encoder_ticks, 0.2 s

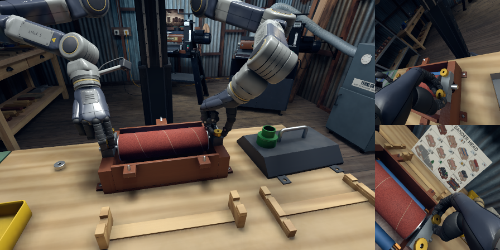R joints 53 77 -109 109 38 -54 60, 484 -153 115, 0 0 -100, 97 23 0, 17, tips 9 31 123, 24 61 125, 7 65 126, -10 43 56, -22 41 51. L joints 26 75 -90 53 111 -98 -117, 488 145 119, 0 -1 -100, 82 57 -1, 17, tips 20 -31 124, 24 -64 125, 6 -61 124, -10 -43 56, -22 -41 51. Torso joints 676. Base. Camera 936 -27 397, -86 16 -48, 19 98 0
2656,2920,811,3284,2483,1431,2734,17,9,31,123,24,61,125,7,65,126,-10,43,56,-22,41,51,2342,2903,1025,2647,3311,929,712,17,20,-31,124,24,-64,125,6,-61,124,-10,-43,56,-22,-41,51,676,0,0,2048

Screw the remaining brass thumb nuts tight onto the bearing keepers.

2643,2892,825,3290,2439,1356,2813,2,16,47,119,22,53,122,6,54,122,-10,44,56,-21,41,51,2314,2909,1020,2628,3295,896,651,2,12,-48,118,23,-54,123,6,-57,123,-10,-43,56,-21,-41,51,677,0,0,2048
